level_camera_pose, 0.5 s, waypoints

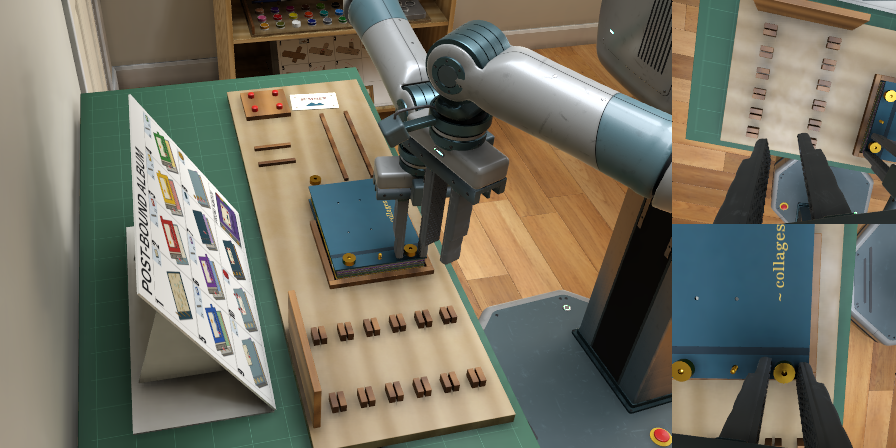R 143 860 923, 0 100 0, 100 0 9, 27. L 151 679 737, 0 100 0, -54 0 84, 29. Base. Camera 924, 2 66 75, 100 -3 0
R536715481500600500600500509027 L538670434500600500446500584029 B500500500

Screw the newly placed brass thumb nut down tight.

R536715481500600500600500505000
